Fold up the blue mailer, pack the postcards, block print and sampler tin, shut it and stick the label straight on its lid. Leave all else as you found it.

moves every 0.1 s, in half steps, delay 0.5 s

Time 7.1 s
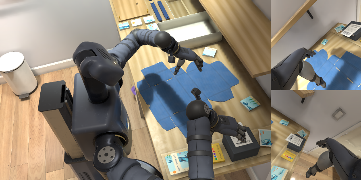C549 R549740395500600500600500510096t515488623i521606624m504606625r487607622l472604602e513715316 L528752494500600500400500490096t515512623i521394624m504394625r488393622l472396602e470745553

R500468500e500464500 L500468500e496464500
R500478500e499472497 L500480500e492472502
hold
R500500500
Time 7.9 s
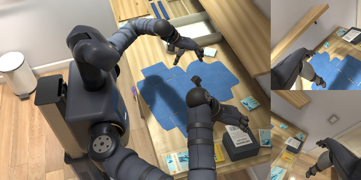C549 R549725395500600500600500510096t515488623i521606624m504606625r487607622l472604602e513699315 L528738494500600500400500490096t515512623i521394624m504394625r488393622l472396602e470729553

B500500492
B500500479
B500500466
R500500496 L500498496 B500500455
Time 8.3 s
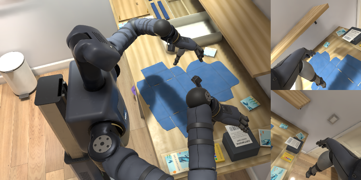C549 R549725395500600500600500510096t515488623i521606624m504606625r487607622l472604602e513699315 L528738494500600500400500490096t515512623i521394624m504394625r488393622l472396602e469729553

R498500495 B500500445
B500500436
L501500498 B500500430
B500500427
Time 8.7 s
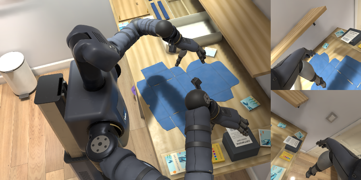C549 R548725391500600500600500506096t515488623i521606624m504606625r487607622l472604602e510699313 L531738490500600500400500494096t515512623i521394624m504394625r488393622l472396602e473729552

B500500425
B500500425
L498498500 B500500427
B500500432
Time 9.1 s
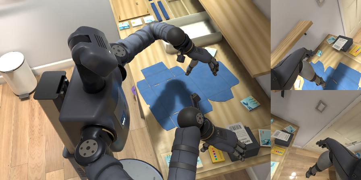C549 R540725370500600500599500488096t515488623i521606624m504606625r487607622l472604602e491699301 L542738470500600500401500512096t515512623i521394624m504394625r488393622l472396602e494729543

B500500439
B500500448
B500500458
B500500470
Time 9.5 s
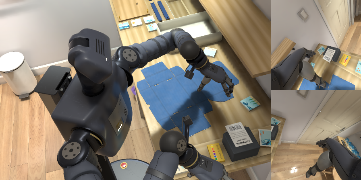C549 R526725345500600500594500466096t515488623i521606624m504606625r487607622l472604602e462699289 L550738443500600500406500534096t515512623i521394624m504394625r488393622l472396602e519729525

L500500504 B500500482
R502500502 B499500494
L501500504 B492500500
B480500501
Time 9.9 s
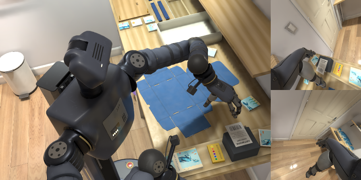C549 R510725329500600500587500450096t515488623i521606624m504606625r487607622l472604602e437699285 L551738421500600500413500550096t515512623i521394624m504394625r488393622l472396602e537729505

R495496505 B467500500
B457500500
B448500500
B441500500
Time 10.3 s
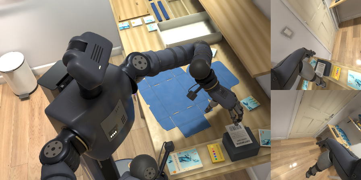C549 R506726325500600500584500446096t515488623i521606624m504606625r487607622l472604602e428699285 L551738415500600500416500554096t515512623i521394624m504394625r488393622l472396602e542729498

B437500500
B436500500
B438500500
B441500500
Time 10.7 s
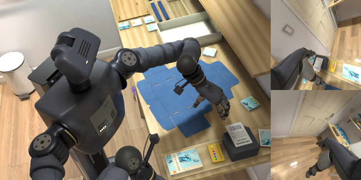C549 R493725334500600500584500446096t515488623i521606624m504606625r487607622l472604602e418699292 L538738424500600500416500554096t515512623i521394624m504394625r488393622l472396602e531729506

B447500500
B455500500
B466500500
B478500500
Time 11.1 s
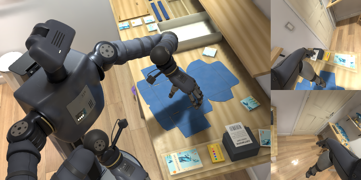C549 R470725349500600500584500446096t515488623i521606624m504606625r487607622l472604602e395699306 L514738439500600500416500554096t515512623i521394624m504394625r488393622l472396602e508729520

B490500500
B498500504
B501500514
B500500526
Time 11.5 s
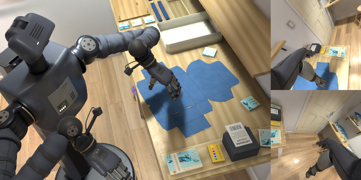C549 R451725361500600500584500446096t515488623i521606624m504606625r487607622l472604602e375699319 L495738451500600500416500554096t515512623i521394624m504394625r488393622l472396602e488729533

R500498504 L499500504 B500500538
B500500548
L500500504 B500500557
R504502502 L502500502 B500500565
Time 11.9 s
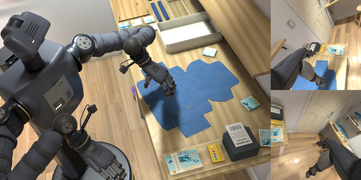C549 R448725363500600500585500447096t515488623i521606624m504606625r487607622l472604602e370699322 L493738454500600500415500553096t515512623i521394624m504394625r488393622l472396602e483729537

R502500502 B500500571
B500500574
B500500576
L498500502 B500500578
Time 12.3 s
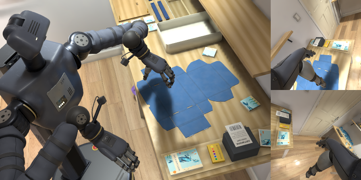C549 R460725374500600500591500458096t515488623i521606624m504606625r487607622l472604602e385699323 L492738469500600500409500542096t515512623i521394624m504394625r488393622l472396602e474729548

B500500577
B500500573
B500500568
B500500562
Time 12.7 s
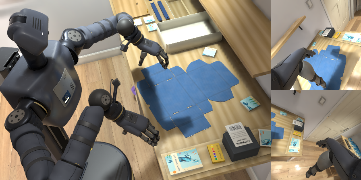C549 R476725396500600500598500478096t515488623i521606624m504606625r487607622l472604602e414699330 L487738496500600500402500522096t515512623i521394624m504394625r488393622l472396602e453729569

B500500554
R499500497 L501498498 B500500544
B500500533
L502500497 B500500522
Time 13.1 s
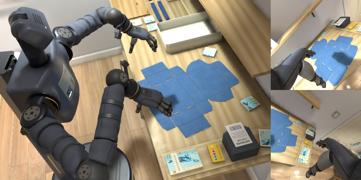C549 R488725423500600500600500501096t515488623i521606624m504606625r487607622l472604602e442699344 L476738523500600500400500499096t515512623i521394624m504394625r488393622l472396602e425729586

L501500496 B500500511
R501500496 L501500496
hold
hold
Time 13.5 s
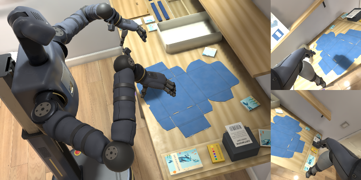C549 R492725441500600500599500516096t515488623i521606624m504606625r487607622l472604602e461699358 L465738538500600500401500483096t515512623i521394624m504394625r488393622l472396602e403729593

hold
R499500502
hold
hold
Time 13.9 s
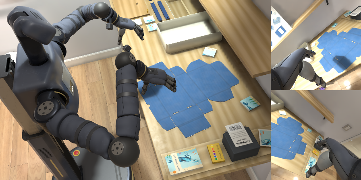C549 R493725445500600500598500519096t515488623i521606624m504606625r487607622l472604602e465699362 L462738541500600500402500481096t515512623i521394624m504394625r488393622l472396602e398729594

R513514507500498500500 L510510503
R526530516501494498500 L523522506501500498500
R543548529501490498500 L542538510
R558562536502486497500 L554552514500500497500
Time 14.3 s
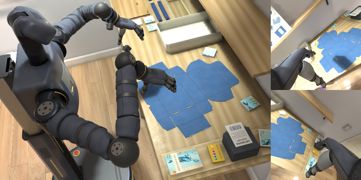C549 R493725445500600500598500519096t515488623i521606624m504606625r487607622l472604602e465699361 L462738541500600500402500481096t515512623i521394624m504394625r488393622l472396602e398729594

R564572541501484496500 L563560516501500496500
R563574543502486494500 L564560517502500494500
R563574543504486495500 L563562516502500494500
R564574541504484495500e513534529 L563562516499498494500
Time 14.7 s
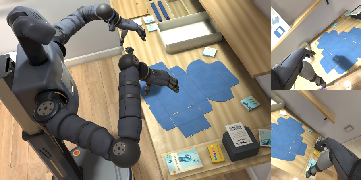C549 R496730447501600500597499522096t515488623i521606624m504606625r487607622l472604602e465701362 L466741541501600501402501481096t515512623i521394624m504394625r488393622l472396602e398730594

R564574541504484495500e514530535 L564560517499498494500
R564574541504484495500 L564562517502500494500
R564574541502486494500 L564562517502500494500
R566572542502486494500 L564562517502500494500
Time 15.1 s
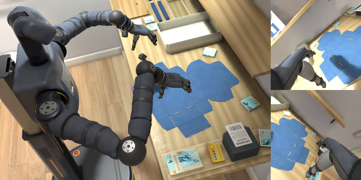C549 R510745456503600501594497533096t515488623i521606624m504606625r487607622l472604602e469709368 L480754545503600501402503481096t515512623i521394624m504394625r488393622l472396602e399736592

R564572544504484495500 L564562517
R564574541504484495500 L564562517501498496500
R562576540504486495500 L560566516500498493500
R559578538504488495500e508530565 L551570515
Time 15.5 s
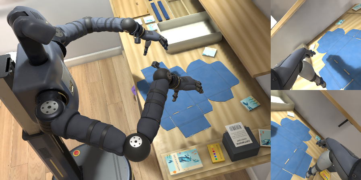C549 R524761465505600503590494544096t515488623i521606624m504606625r487607622l472604602e472717375 L494768549506600501402506480096t515512623i521394624m504394625r488393622l472396602e402742588

R549584531501492496500 L541574512
R541586522 L531572512
R527572514 L519558508e508512486
R517550507501500498500 L512538504
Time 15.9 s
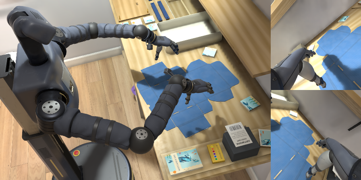C549 R538778474507600505584491554096t515488623i521606624m504606625r487607622l472604602e475725386 L508781552509600502403509480096t515512623i521394624m504394625r488393622l472396602e407748582

R508524503 L506516502
hold
L498500499
L498500499
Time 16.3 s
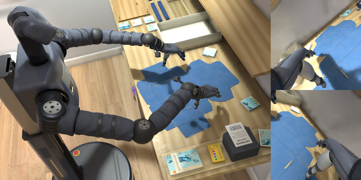C549 R548796480508599506581490558096t515488623i521606624m504606625r487607622l472604602e475733401 L516797555510599502403510480096t515512623i521394624m504394625r488393622l472396602e411754577

R500500500
R500508497 L500506500
R498516496 L500516497
R498522496 L498524496
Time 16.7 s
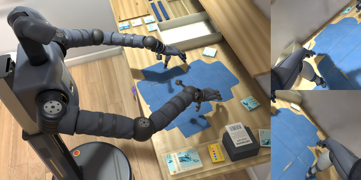C549 R550801481509599506581489558096t515488623i521606624m504606625r487607622l472604602e474736406 L517801556511599502403511480096t515512623i521394624m504394625r488393622l472396602e411755575

R498526496 L498526496
R498524499 L500522497
R500518500 L500518497
R500514500 L498516499
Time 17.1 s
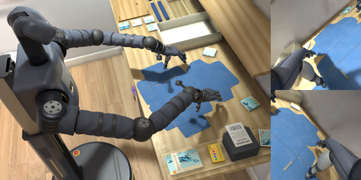C549 R550802481509599506581489558096t515488623i521606624m504606625r487607622l472604602e474736405 L517802555511599502403511479096t515512623i521394624m504394625r488393622l472396602e411755575

R498514499 L500514500
hold
R500508500
L499510502
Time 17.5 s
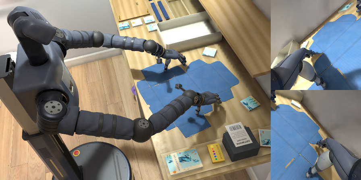C549 R549807480509599506581489558096t515488623i521606624m504606625r487607622l472604602e473739406 L517807555511599502403511479096t515512623i521394624m504394625r488393622l472396602e411757574

hold
R497506498 L497508500
R481506496501502498500t502500500 L487508501501502498500
R461508492500506500500 L476508500501506498500t501499500
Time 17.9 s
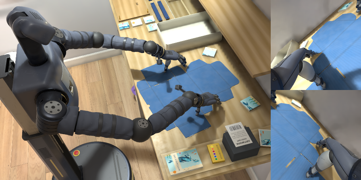C549 R549808480509599507581489558096t514488623i521606624m504606625r487607622l472604602e473740407 L517808555511599502403511480096t515513623i521394624m504394625r488393622l472396602e411758573

R437508489500508500500e492508443 L458510500501508498500
R423508487500508500500t504498500 L447510499500508500500
R419508486500510500500 L441512497500510500500t500503500
R421508487503510500500t503499500 L441510497501512498500
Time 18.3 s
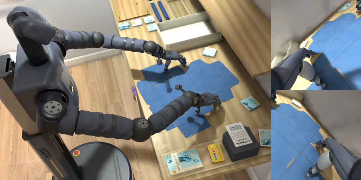C549 R549808480509599506581489558096t514489623i521606624m504606625r487607622l472604602e473740408 L517808554511599502403511480096t514512623i521394624m504394625r488393622l472396602e411758573

R421506487503510500500t503499500 L441510497501510498500
R419506486500510500500e479520460 L441510497500510500500
R419506486500510500500e479520468 L441508497500512500500t500501500
R421506487500510500500t502499500e478522472 L444508496500510500500
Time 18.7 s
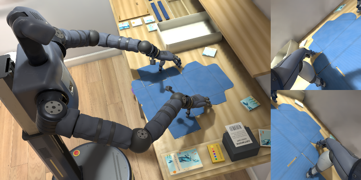C549 R535809478509599505584489553096t514487623i521606624m504606625r487607622l472604602e472741397 L508808554510599501402511485096t515511623i521394624m504394625r488393622l472396602e405757577

R433506491500510500500e481520479 L455508497498508499500
R447506491500508500500e486514485 L468510497498506499500
R469506495e491510491 L481510499t501503499
R490504497 L492508501
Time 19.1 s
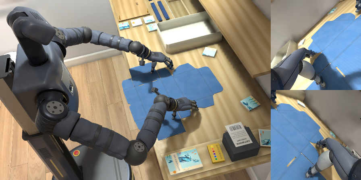C549 R518808475510599505587489547096t516488623i521606624m504606625r487607622l472604602e467746387 L496808553511599501401511493096t515512623i521394624m504394625r488393622l472396602e394755583

R500494500t501499500 L497498500
R503480500501500498500 L497486500
R511472495504498495500 L500468500
R519472491507496493500t499501500 L502454501501500498500t500499500
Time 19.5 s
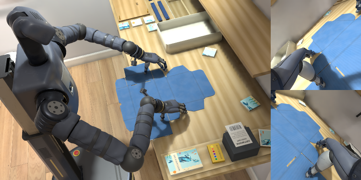C549 R505808473510599505590489542096t516488623i521606624m504606625r487607622l472604602e463749382 L488808552511599500401511498096t514511623i521394624m504394625r488393622l472396602e387751587

R533466485513492489500 L503458500
R544460480515490486500 L503472500
R543462482514490488500 L501486498
R531472488511492491500 L500494500
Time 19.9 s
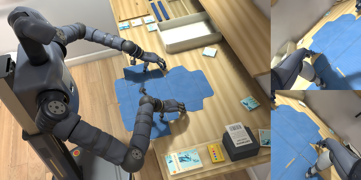C549 R506806473510599505590488542096t517487623i521606624m504606625r487607622l472604602e463749381 L487806552511599500401511499096t515514623i521394624m504394625r488393622l472396602e386750588

R516484494
hold
hold
R501502498
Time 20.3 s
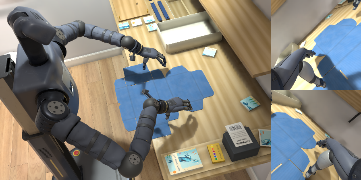C549 R514798470518597515586477546096t516488623i521606624m504606625r487607622l472604602e462746375 L488799552511599500401511499096t515512623i521394624m504394625r488393622l472396602e387748590

hold
hold
hold
hold
hold
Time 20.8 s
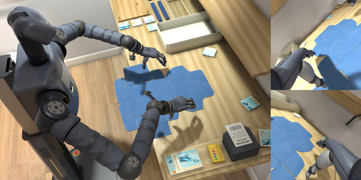C549 R517795469520596519584473547096t516488623i521606624m504606625r487607622l472604602e462744372 L488798552511599500401511499096t515512623i521394624m504394625r488393622l472396602e387747590

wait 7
Le496508495
Le490532483
Le487550471
Le485558462
R500498500501500498500 Le487560456
Le489562450
Le492560445
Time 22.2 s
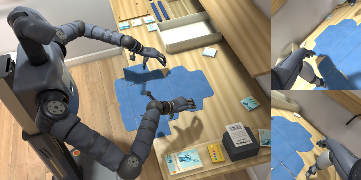C549 R517795469520596519584473547096t516488623i521606624m504606625r487607622l472604602e462744372 L488798552511599500401511499096t515512623i521394624m504394625r488393622l472396602e386748589

Le496560438
Le500558431
Le504556426
Le509552423
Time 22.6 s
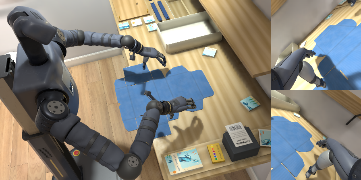C549 R517795469521596519584473547096t516488623i521606624m504606625r487607622l472604602e462744371 L488798552511599500401511499096t515512623i521394624m504394625r488393622l472396602e383760582

Le512546418
R500500500 Le516540416
Le522534415
Le518522437
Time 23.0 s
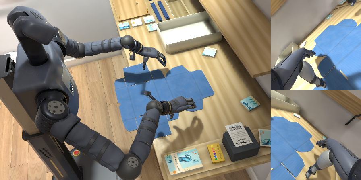C549 R517795469521596520584472547096t516488623i521606624m504606625r487607622l472604602e462744371 L488798552511599500401511499096t515512623i521394624m504394625r487393622l472396602e382773568

hold
hold
hold
hold
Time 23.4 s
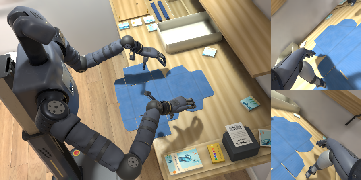C549 R517795469521596520584472547096t516488623i521606624m504606625r487607622l472604602e462744371 L488798552511599500401511499096t515512623i521394624m504394625r488393622l472396602e385783551

hold
hold
hold
hold
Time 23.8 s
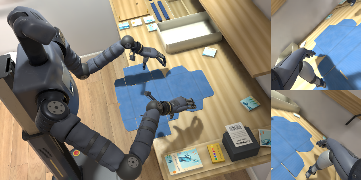C549 R517795469521596520584472547096t516488623i521606624m504606625r487607622l472604602e462744371 L488798552511599500401511499096t515512623i521394624m504394625r488393622l472396602e387786543

hold
hold
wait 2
Re492514501
Re480534503
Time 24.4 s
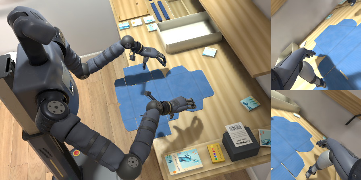C549 R517795469521596520584472547096t516488623i521606624m504606625r487607622l472604602e462744371 L488798552511599500401511499096t515512623i521394624m504394625r488393622l472396602e387786543

Re474548506
Re471550509
Re469550512
Re467550515
Re466550520
Re466548523
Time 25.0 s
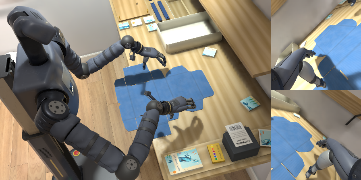C549 R517795469521596519584472547096t516488623i521606624m504606625r487607622l472604602e460748372 L488798552511599500401511499096t515512623i521394624m504394625r488393622l472396602e387786543

hold
Re490512507
hold
hold
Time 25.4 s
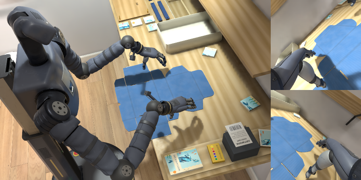C549 R517795469521596520584472547096t516488623i521606624m504606625r487607622l472604602e453758374 L488798552511599500401511499096t515512623i521394624m504394625r488393622l472396602e387786543

hold
hold
hold
hold
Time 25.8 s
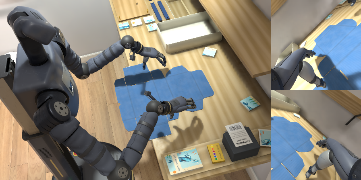C549 R517795469521596520584472547096t516488623i521606624m504606625r487607622l472604602e448765377 L488798552511599500401511499096t515512623i521394624m504394625r488393622l472396602e387786543

Lt502498501i500499499
Lt525483503i501494497m500494499r500498500
Lt553453493i503477488m500480496r499489496l498497498
Lt556426474i504470481m500467488r497476488l495493495
Lt525413456i504474480m500467484r496473484l491486489
Lt487428458m500479486r496475481l491484486
Lm500490491l493489489
Lt484485491i501496495m501493492r499493493l497496495
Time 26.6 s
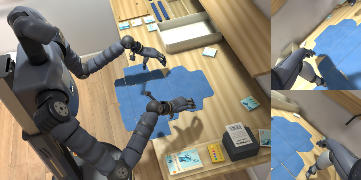C549 R517795469521596520584472547096t516488623i521606624m504606625r487607622l472604602e448765377 L488798552511599500401511499096t523508624i521393623m504392625r487392622l472396602e387786543

Lt493496499l499500499
Lt497498500m500497497
Ri501500500r500495501 Lt498499500l499497496
Rm501500500r500472499l501485506 Ll499496496
